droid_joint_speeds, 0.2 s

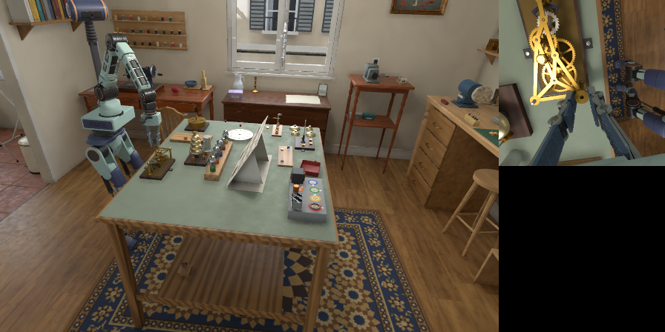R joints 23 27 -8 112 5 41 48, 417 -226 119, 0 0 -100, -99 -13 1, 23. Torso joints 420. Base. Camera 1183 -1716 890, -12 86 -50, 99 15 2

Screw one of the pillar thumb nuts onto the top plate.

[-0.43, 0.03, -0.51, 0.02, 0.32, 0.02, 1.72, 1.00, 0.000, 0.000, 0.000, 0.00]
